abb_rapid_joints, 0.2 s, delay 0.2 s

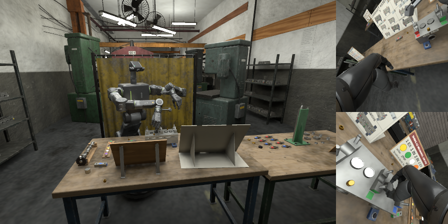R joints 84 8 -87 78 44 -105 85, 548 -46 120, -11 -23 -97, 90 -43 0, 14, tips 15 27 124, 15 66 125, 7 45 63, -10 43 56, -22 42 50. L joints 74 65 -57 135 58 -98 56, 402 271 227, 0 17 -99, -100 0 0, 25, tips 15 -19 125, 15 -74 126, 7 -44 74, -10 -40 66, -22 -39 60. Torso joints 290. Base. Camera 1609 -633 590, -81 53 -26, 55 83 -1
T_ROB_R: MoveAbsJ [83.5,7.8,-87.5,77.8,44.4,-104.6,85.4], vmax, fine, tool0;
T_ROB_R: g_MoveTo 13.7;
T_ROB_R: Set_thumb [15.1,26.6,124.1];
T_ROB_R: Set_index [15.0,65.5,125.4];
T_ROB_R: Set_middle [6.7,45.0,63.0];
T_ROB_R: Set_ring [-9.8,43.0,55.6];
T_ROB_R: Set_little [-22.0,42.1,50.5];
T_ROB_L: MoveAbsJ [74.1,65.1,-56.7,134.9,58.2,-97.7,56.5], vmax, fine, tool0;
T_ROB_L: g_MoveTo 25.1;
T_ROB_L: Set_thumb [14.7,-18.8,124.5];
T_ROB_L: Set_index [15.2,-73.9,125.6];
T_ROB_L: Set_middle [6.7,-44.0,73.9];
T_ROB_L: Set_ring [-9.8,-40.5,66.2];
T_ROB_L: Set_little [-21.5,-38.8,59.5];
Set_torso [290.0];
Set_base [0.0,0.0,0.0];

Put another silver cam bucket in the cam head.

T_ROB_R: MoveAbsJ [82.8,7.7,-87.8,77.5,43.8,-104.0,85.7], vmax, fine, tool0;
T_ROB_R: g_MoveTo 0.0;
T_ROB_R: Set_thumb [16.1,38.5,121.3];
T_ROB_R: Set_index [16.7,53.9,122.5];
T_ROB_R: Set_ring [-9.9,42.4,55.9];
T_ROB_R: Set_little [-21.4,41.7,50.8];
T_ROB_L: g_MoveTo 24.9;
T_ROB_L: Set_thumb [14.8,-18.8,124.5];
T_ROB_L: Set_middle [6.7,-44.0,74.1];
T_ROB_L: Set_ring [-9.9,-40.5,66.2];
T_ROB_L: Set_little [-21.3,-38.8,59.6];
Set_base [0.1,0.0,0.0];
